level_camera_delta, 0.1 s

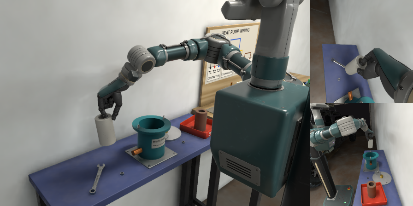R -143 391 834, 0 100 0, -100 0 0, 0, tips 15 37 124, 17 59 125, 6 45 63, -10 42 57, -22 41 51. Camera 1407, 1 38 93, 100 -2 0

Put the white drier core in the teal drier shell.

R540477535500509500500t503515495i502484493m500500500r500500500l501499501
